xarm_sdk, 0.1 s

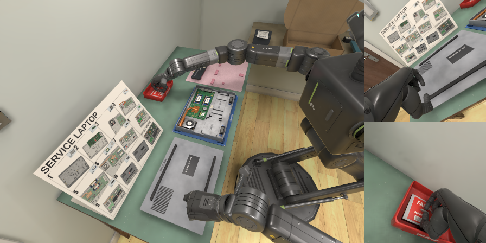R 765 -367 6, 9 -3 -100, 87 -49 9, 0, tips 17 38 105, 19 58 108, 6 45 63, -10 42 57, -22 41 52. L 595 300 70, 5 -2 -100, -92 38 -6, 11, tips 17 -28 106, 18 -66 108, 7 -43 74, -10 -40 66, -22 -39 59. Base. Camera 637 473 697, 0 -66 -76, -100 3 -3
right.set_servo_cartesian([765.1, -366.7, 5.6, 174.6, -0.8, 60.6])
right.set_gripper_position(0)
right.move_thumb(16.8, 37.6, 105.2)
right.move_index(18.7, 58.0, 107.7)
right.move_middle(6.4, 44.5, 63.5)
right.move_ring(-9.9, 41.6, 56.7)
right.move_little(-21.9, 41.2, 51.7)
left.set_servo_cartesian([595.2, 300.2, 70.1, -176.8, -0.1, -112.3])
left.set_gripper_position(98)
left.move_thumb(17.5, -28.4, 106.2)
left.move_index(17.6, -65.5, 107.8)
left.move_middle(6.5, -43.4, 74.3)
left.move_ring(-9.9, -40.4, 66.1)
left.move_little(-21.6, -38.8, 59.4)
base.move(0.0, 0.0, 0.0)

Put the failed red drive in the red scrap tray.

right.set_servo_cartesian([765.1, -366.8, 7.2, 174.6, -0.7, 60.6])
right.set_gripper_position(79)
right.move_thumb(17.8, 28.6, 106.2)
right.move_index(17.9, 63.1, 107.7)
right.move_middle(6.4, 42.5, 70.5)
right.move_ring(-9.9, 40.6, 60.2)
right.move_little(-21.8, 39.5, 55.5)
left.set_servo_cartesian([595.3, 300.2, 70.1, -176.8, -0.1, -112.3])
left.set_gripper_position(100)
left.move_thumb(17.2, -28.4, 106.0)
left.move_index(17.7, -65.4, 107.8)
left.move_middle(6.5, -43.4, 73.9)
left.move_ring(-9.9, -40.5, 65.6)
left.move_little(-21.2, -39.2, 59.1)
base.move(0.2, 0.1, 0.0)
